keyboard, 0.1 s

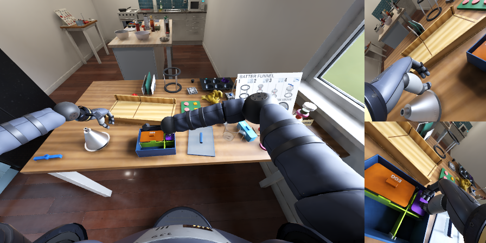R -73 568 414, 0 100 1, -7 -1 100, 7, tips 15 35 125, 23 57 125, 6 56 126, -10 43 56, -22 42 51. L -402 512 430, 0 100 0, -14 0 -99, 17, tips 15 -31 124, 24 -62 125, 6 -63 125, -10 -40 66, -22 -39 59. Base. Head 0 49. Camera 638, 0 75 66, 100 0 0

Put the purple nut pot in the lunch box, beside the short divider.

R> r1 x7 thumb -1 -13 5 index 1 6 2 middle 0 8 3
